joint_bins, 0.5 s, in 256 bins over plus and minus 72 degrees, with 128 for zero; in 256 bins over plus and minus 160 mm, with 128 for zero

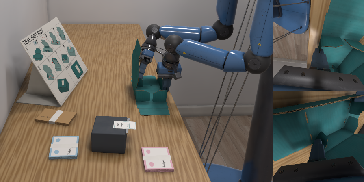R joints 7 -7 98 32 -77 -11, 464 -150 846, 32 48 -82, -9 87 48, 0. L joints -31 -5 103 12 -89 -58, 366 -13 848, 3 -26 -97, 100 0 3, 1. Torso joints 755. Base. Camera 668 1430 1492, -11 -90 -41, -99 10 4

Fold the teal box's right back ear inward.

105 130 125 100 141 152 0 128 128 128 128 128 128 0 128 128 128 128
